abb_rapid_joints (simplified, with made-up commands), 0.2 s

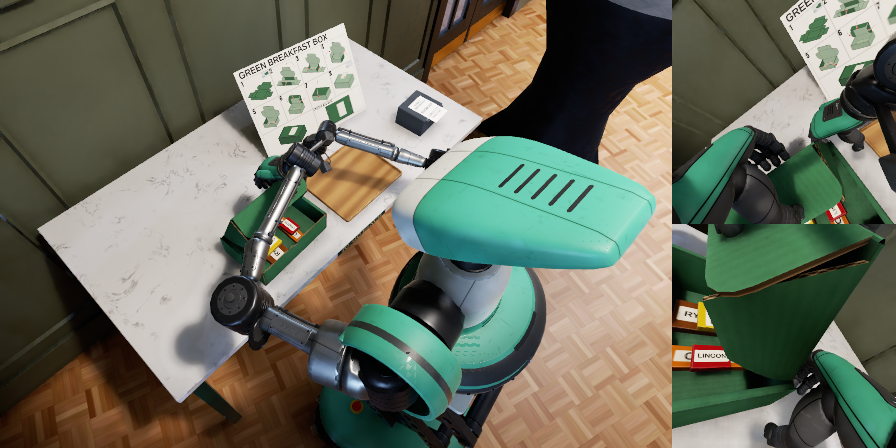R joints 44 31 -36 81 64 -64 -26, 581 -140 837, -1 7 -100, 66 75 5, 51, tips 15 14 124, 21 81 126, 4 79 125, -12 80 121, -27 82 109. L joints 81 15 -76 94 42 -89 70, 528 -57 976, -2 0 -100, -100 5 2, 55, tips 13 -9 124, 21 -79 126, 4 -79 125, -12 -79 121, -27 -82 109. Torso joints 264. Base. Camera 28 409 1864, 30 -44 -85, -80 -60 3
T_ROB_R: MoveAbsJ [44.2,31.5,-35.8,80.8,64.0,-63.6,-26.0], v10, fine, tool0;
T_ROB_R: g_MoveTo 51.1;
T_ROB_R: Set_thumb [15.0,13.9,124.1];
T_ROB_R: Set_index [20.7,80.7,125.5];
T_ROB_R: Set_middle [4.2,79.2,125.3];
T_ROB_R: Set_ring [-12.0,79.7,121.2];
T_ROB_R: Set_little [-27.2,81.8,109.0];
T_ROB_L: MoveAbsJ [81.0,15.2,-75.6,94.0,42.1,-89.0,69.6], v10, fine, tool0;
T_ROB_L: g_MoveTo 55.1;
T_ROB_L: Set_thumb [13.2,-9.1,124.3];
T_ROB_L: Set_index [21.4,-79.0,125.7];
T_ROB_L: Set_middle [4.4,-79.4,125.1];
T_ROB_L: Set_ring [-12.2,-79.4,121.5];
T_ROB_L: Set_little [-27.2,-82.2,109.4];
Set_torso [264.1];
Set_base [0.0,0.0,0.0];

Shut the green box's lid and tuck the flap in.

T_ROB_R: MoveAbsJ [44.5,31.2,-35.9,80.3,64.1,-63.7,-26.3], v10, fine, tool0;
T_ROB_R: g_MoveTo 50.4;
T_ROB_R: Set_thumb [15.0,14.2,124.0];
T_ROB_R: Set_index [21.2,79.6,125.5];
T_ROB_R: Set_middle [4.1,79.4,125.3];
T_ROB_R: Set_little [-27.7,82.6,108.9];
T_ROB_L: MoveAbsJ [77.9,18.8,-80.7,103.4,29.5,-87.1,77.6], v200, fine, tool0;
T_ROB_L: g_MoveTo 41.8;
T_ROB_L: Set_thumb [14.2,-18.1,124.3];
T_ROB_L: Set_index [21.5,-78.9,125.7];
T_ROB_L: Set_middle [4.4,-79.8,125.1];
T_ROB_L: Set_ring [-12.1,-79.3,121.7];
T_ROB_L: Set_little [-27.2,-82.7,109.1];
Set_base [0.1,0.0,0.0];
